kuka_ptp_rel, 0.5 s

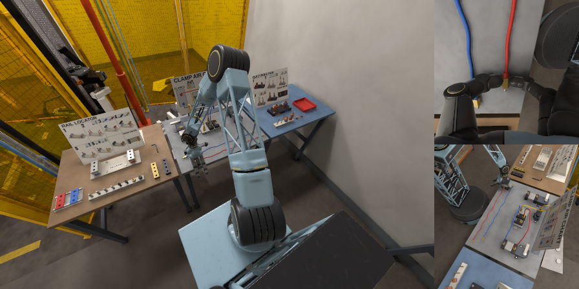R joints 20 52 24 117 128 -24 49, 609 -2 6, -4 0 -100, -100 7 4, 10, tips 0 -19 158, 30 121 160, 0 14 159, -30 123 158. Torso joints 632. Camera 7 166 929, 56 -31 -77, -49 -87 0

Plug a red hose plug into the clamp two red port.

PTP_REL {A1 2.03, A2 -2.58, A3 2.62, A4 1.05, A5 1.74, A6 -2.27, A7 -1.56}
GRIP(0.0)
SET_thumb({thumb_x 0.0, thumb_y 3.3, thumb_z -0.9})
SET_index({index_x 0.0, index_y -2.7, index_z 2.9})
SET_middle({middle_x 0.0, middle_y -3.7, middle_z -0.7})
SET_ring({ring_x 0.0, ring_y -0.4, ring_z 1.2})
